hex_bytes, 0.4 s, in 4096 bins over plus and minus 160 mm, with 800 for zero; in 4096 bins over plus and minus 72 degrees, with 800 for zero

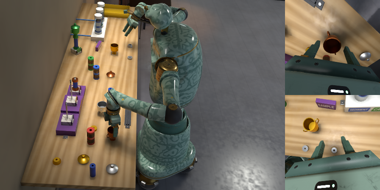R -26 1142 2101, -49 86 -13, -26 0 97, 54. L -49 1183 1153, 1 100 -1, 33 -1 -94, 78. Base. Camera 1259, 6 63 77, 100 -9 0

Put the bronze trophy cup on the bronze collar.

80080080080080080081580B7EF8E08008008004AF800800800
